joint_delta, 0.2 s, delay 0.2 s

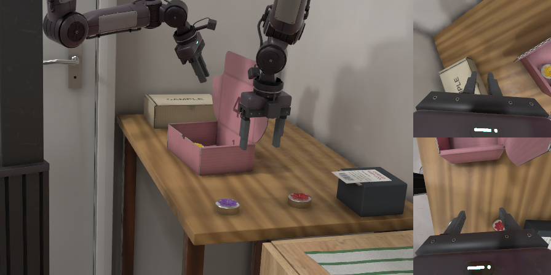R joints 74 48 -113 99 -52 -13 -122, 412 -201 124, 1 10 -100, 99 -17 0, 76. L joints 7 10 11 91 -46 -66 -12, 566 278 178, 46 -8 -88, -69 -66 -30, 24. Torso joints 945. Base. Camera -569 -1399 581, 55 79 -28, 83 -55 6

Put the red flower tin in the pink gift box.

R505514479382491545399500 B500500500
